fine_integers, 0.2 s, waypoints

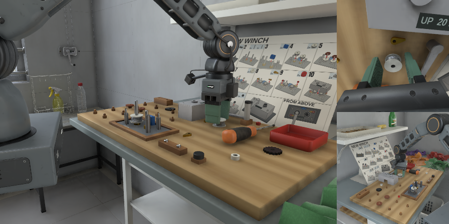R 582 -10 46, 0 0 -100, 82 57 0, 47. Camera 234 -589 219, 33 92 -24, 94 -34 0
58180,-981,4606,14499,27858,77,4683

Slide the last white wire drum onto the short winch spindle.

58190,-979,4578,14509,27854,77,683
